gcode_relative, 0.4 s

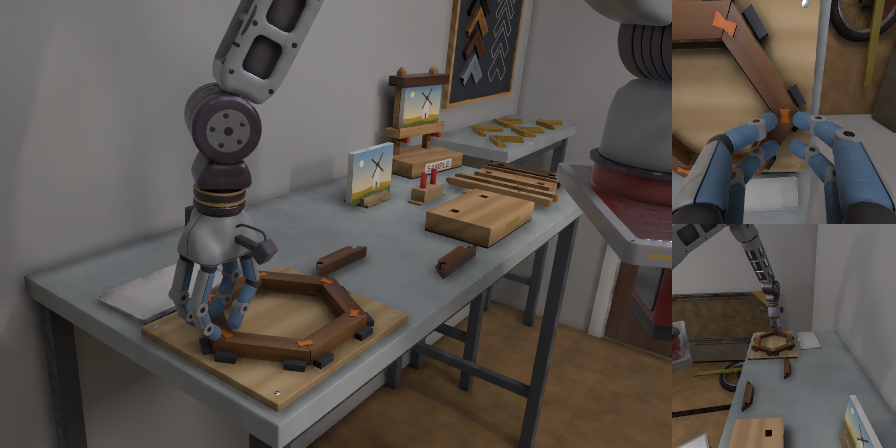R 747 188 871, 6 -4 -100, 50 87 0, 16, tips 18 -14 146, 18 18 147, -18 14 147, -18 -14 147. Base. Camera 527 835 1252, 11 -93 -35, -99 -13 5

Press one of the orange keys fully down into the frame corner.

G91 G1 X-8.0 Y4.2 Z13.6 A1.1 B2.2 C0.0 S13.4
M100 (index) 0.0 -3.9 0.0
